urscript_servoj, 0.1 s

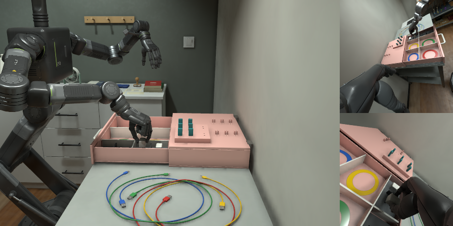R joints 45 67 -59 108 -139 52 -133, 492 -336 883, 7 0 -100, 100 2 7, 10, tips 15 30 124, 15 63 125, 7 45 63, -10 43 56, -22 42 51. L joints 60 49 -32 107 84 -90 -10, 457 214 1085, 0 0 -100, -57 82 0, 96, tips 15 12 123, 21 -106 124, 4 -106 125, -13 -107 122, -28 -104 102. Torso joints 328. Base. Camera 641 -1363 1324, -4 95 -31, 100 4 0
servoj([0.7857, 1.1682, -1.0266, 1.8773, -2.4176, 0.9114, -2.3189]) # right
rq_move(229) # right
set_thumb([0.015, 0.030, 0.124]) # right
set_index([0.015, 0.063, 0.125]) # right
set_middle([0.007, 0.045, 0.063]) # right
set_ring([-0.010, 0.043, 0.056]) # right
set_little([-0.022, 0.042, 0.051]) # right
servoj([1.0417, 0.8542, -0.5638, 1.8601, 1.4723, -1.5626, -0.1726]) # left
rq_move(0) # left
set_thumb([0.015, 0.012, 0.123]) # left
set_index([0.021, -0.106, 0.124]) # left
set_middle([0.004, -0.106, 0.125]) # left
set_ring([-0.013, -0.107, 0.122]) # left
set_little([-0.028, -0.104, 0.102]) # left
set_torso([0.328])
set_base([0.000, 0.000, 0.0000])

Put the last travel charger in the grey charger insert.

servoj([0.7771, 1.1645, -1.0296, 1.8700, -2.4269, 0.9016, -2.3157]) # right
rq_move(255) # right
set_thumb([0.016, 0.043, 0.121]) # right
set_index([0.017, 0.052, 0.122]) # right
set_little([-0.021, 0.041, 0.051]) # right
set_base([0.000, 0.000, 0.0002])
